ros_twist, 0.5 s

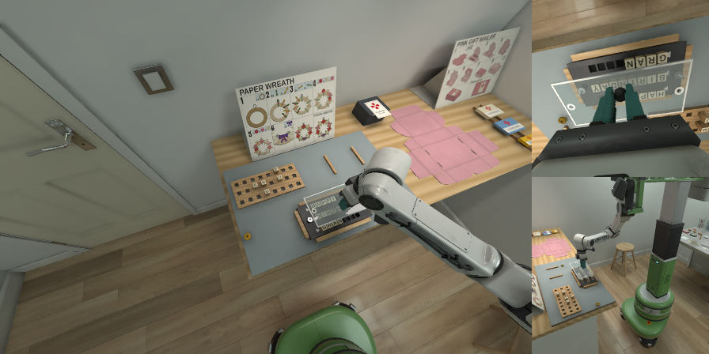R 606 -151 113, 0 0 -100, -1 100 0, 21. Base. Head -20 61. Camera 504 172 670, 46 -17 -87, -34 -94 0

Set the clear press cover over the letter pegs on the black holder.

twist: {linear: {x: -0.025, y: 0.021, z: -0.014}, angular: {x: 0.00, y: 0.00, z: 0.00}}
gripper: {position: 0.010}
cmd_vel: {linear: {x: 0.000, y: 0.000}, angular: {z: 0.000}}
head: {pan: 0.00, tilt: 0.00}
